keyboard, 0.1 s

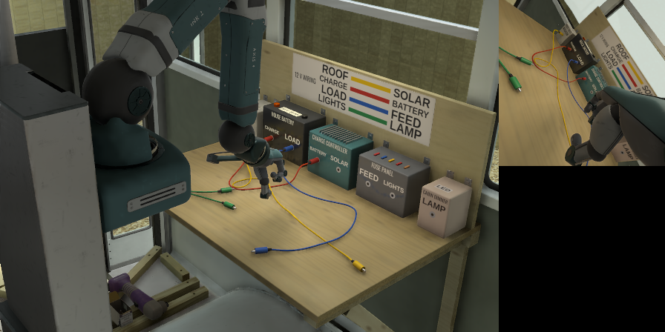R 68 706 1323, 25 97 2, 45 -14 88, 30, tips 16 16 107, 16 78 107, 7 43 74. Base. Camera 806, 0 44 90, 100 -1 0

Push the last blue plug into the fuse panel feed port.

> a5 f5 s17 k3 q5 l5 x1
